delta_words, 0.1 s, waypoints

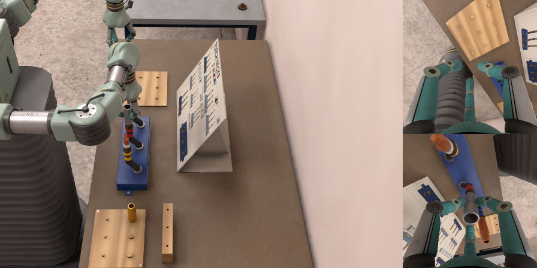R -198 1167 1210, -2 100 2, -64 -2 77, 21, tips 0 -17 146, 17 10 146, -16 10 146. L -263 1130 1542, 0 100 0, 100 0 4, 35, tips 0 26 146, 22 -13 146, -22 -13 146. Base. Camera 1375, 2 72 69, 100 -3 0

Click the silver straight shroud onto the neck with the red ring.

R down 3 away 1 ccw 21 close 14t500511495i481491489m520492489 L right 0 tipaway 0 close 1t500499500i500501499m500501500 B500501500
